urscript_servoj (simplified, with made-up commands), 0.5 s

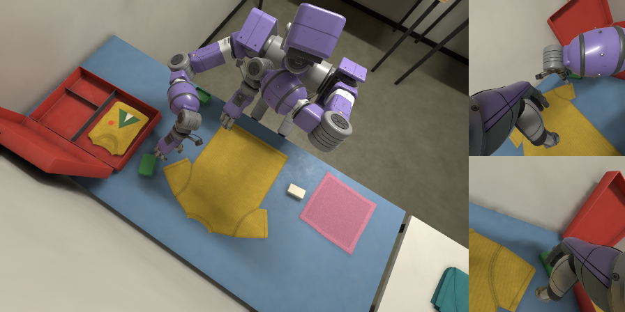R joints 91 47 -56 104 37 -95 71, 589 -252 917, 0 0 -100, 87 -49 0, 52, tips 16 17 124, 21 82 126, 4 85 125, -12 83 122. L joints 146 7 -85 119 80 -94 103, 377 -104 1075, 0 0 -100, -99 15 0, 56, tips 15 -13 124, 21 -83 126, 4 -84 125, -12 -83 122. Torso joints 381. Base. Camera 777 87 1899, -31 -11 -94, -53 84 8
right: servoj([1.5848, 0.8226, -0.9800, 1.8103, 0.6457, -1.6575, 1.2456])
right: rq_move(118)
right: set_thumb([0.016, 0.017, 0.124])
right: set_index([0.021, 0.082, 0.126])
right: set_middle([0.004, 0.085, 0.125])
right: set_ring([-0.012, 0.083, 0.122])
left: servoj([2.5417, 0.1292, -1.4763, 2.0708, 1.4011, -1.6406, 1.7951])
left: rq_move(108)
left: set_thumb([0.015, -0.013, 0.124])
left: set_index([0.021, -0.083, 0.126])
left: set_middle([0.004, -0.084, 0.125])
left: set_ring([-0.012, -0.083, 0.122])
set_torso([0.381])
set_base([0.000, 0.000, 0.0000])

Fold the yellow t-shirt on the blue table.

right: servoj([1.5644, 0.7761, -1.0071, 1.7218, 0.5953, -1.6031, 1.2581])
right: rq_move(111)
right: set_thumb([0.015, 0.012, 0.124])
right: set_index([0.021, 0.081, 0.126])
right: set_middle([0.004, 0.082, 0.125])
right: set_ring([-0.012, 0.082, 0.122])
left: servoj([2.4056, 0.0037, -1.6221, 2.1499, 1.1869, -1.5616, 1.9099])
left: rq_move(140)
left: set_thumb([0.015, -0.018, 0.124])
left: set_index([0.021, -0.079, 0.125])
left: set_middle([0.004, -0.080, 0.125])
left: set_ring([-0.012, -0.080, 0.122])
